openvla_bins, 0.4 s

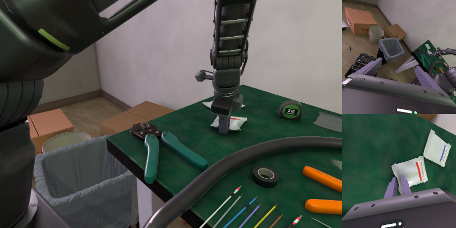R 169 41 733, 15 68 72, 43 -70 57, 15. L -594 -23 243, 38 24 89, 92 -23 -33, 110. Camera 1137, 2 -89 -45

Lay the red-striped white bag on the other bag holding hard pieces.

128 127 128 128 128 128 0 128 128 128 128 128 128 255
